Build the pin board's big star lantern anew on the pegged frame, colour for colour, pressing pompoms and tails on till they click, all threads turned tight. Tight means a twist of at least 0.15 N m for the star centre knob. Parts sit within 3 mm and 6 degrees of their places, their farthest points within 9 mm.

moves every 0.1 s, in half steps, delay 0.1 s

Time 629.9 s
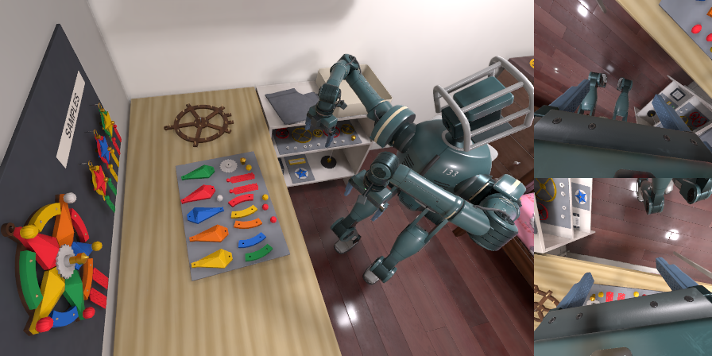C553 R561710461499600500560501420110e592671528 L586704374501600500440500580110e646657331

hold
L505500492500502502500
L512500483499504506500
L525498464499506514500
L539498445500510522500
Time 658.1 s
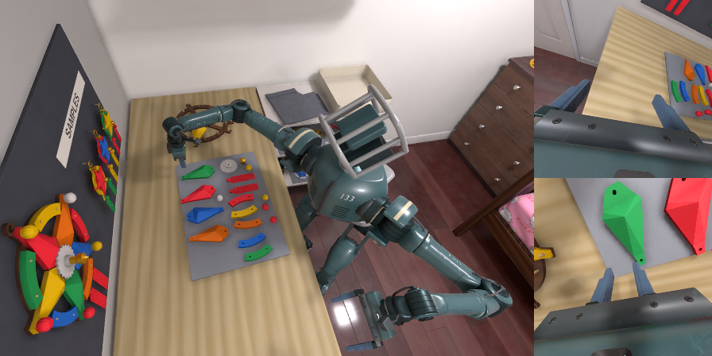C553 R418749452501600500522499402034e479708494 L557717288424564492479487597110e667709302

R495518467500482502500e491496485
R498520482e497498494
R501516494500498500500e500500498
hold
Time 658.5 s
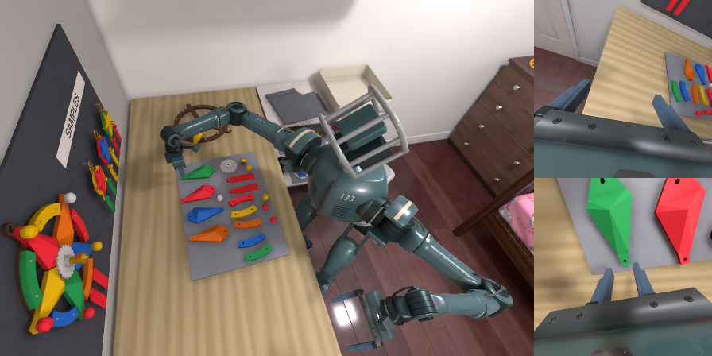C553 R417753444500600500535500406034e476708490 L557717288424564492479487597110e667709302

hold
hold
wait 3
R496510498500498500500
R492522495500496500500
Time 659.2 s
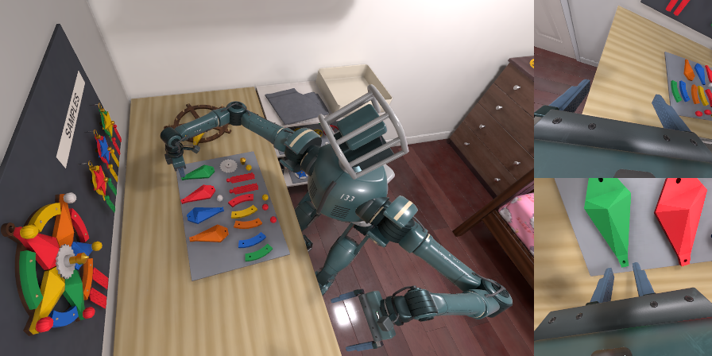C553 R417753444500600500535500406034e476707490 L557717288424564492479487597110e667709302

R494536495
R498542498500498500500
R500538500
R500530502
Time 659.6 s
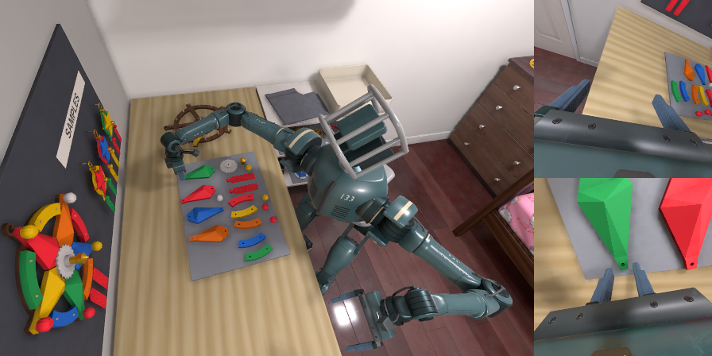C553 R416760443500600500537500407034e475708490 L557717288424564492479487597110e667709302

R500520500
R500510500
R500504500
hold
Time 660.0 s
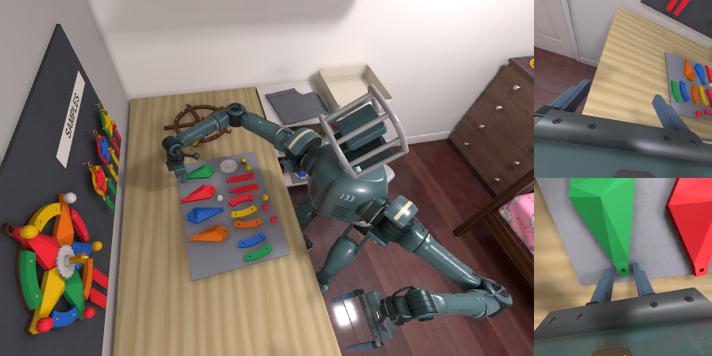C553 R416764443500600500537500407034e475709490 L557717288424564492479487597110e667709302

hold
R500504500500500500479
hold
hold
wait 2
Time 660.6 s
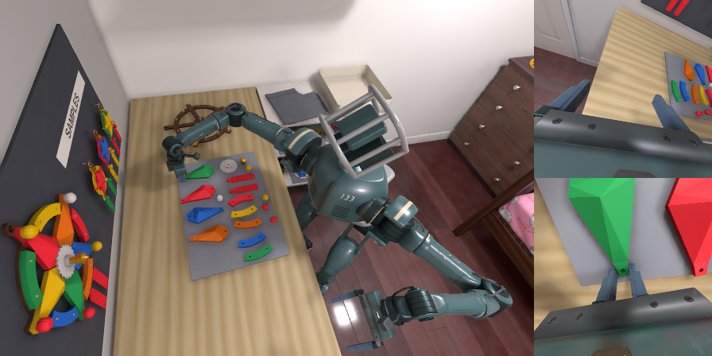C553 R416764443500600499537500407019e475709490 L557717288424564492479487597110e667709302

hold
R500498500
R500490500
R498476500
R500460500
